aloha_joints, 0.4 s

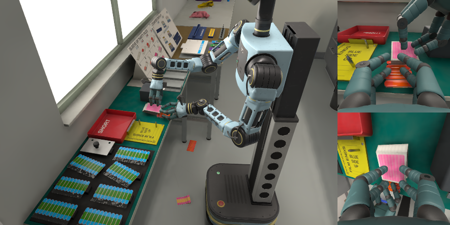R joints 35 15 -31 84 45 -92 129, 532 -86 854, 10 35 -93, -12 -92 -36, 23, tips 19 -20 131, 19 19 131, -19 20 130, -19 -19 129. L joints 4 6 -57 91 -66 -51 171, 483 -37 831, 96 -12 -26, -12 -99 1, 13, tips 19 15 131, 19 -15 131, -19 -13 131, -19 22 133. Torso joints 712. Base. Camera 335 1084 1675, 9 -79 -60, -100 -8 -3
[0.068, 0.112, -1.002, 1.594, -1.145, -0.892, 2.979, 0.12, 0.019, 0.015, 0.131, 0.019, -0.015, 0.131, -0.019, -0.013, 0.131, -0.019, 0.022, 0.133, 0.606, 0.265, -0.535, 1.466, 0.785, -1.603, 2.257, 0.20, 0.019, -0.020, 0.131, 0.019, 0.019, 0.131, -0.019, 0.020, 0.130, -0.019, -0.019, 0.129, 0.712, 0.000, 0.000, 0.000]

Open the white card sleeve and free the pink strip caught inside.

[0.057, 0.152, -0.984, 1.625, -1.131, -0.879, 2.975, 0.12, 0.019, 0.015, 0.131, 0.019, -0.015, 0.131, -0.019, -0.016, 0.131, -0.019, 0.012, 0.131, 0.607, 0.267, -0.526, 1.453, 0.803, -1.598, 2.246, 0.21, 0.018, -0.020, 0.131, 0.019, 0.020, 0.130, -0.019, 0.020, 0.130, -0.019, -0.019, 0.129, 0.712, 0.000, 0.000, 0.000]
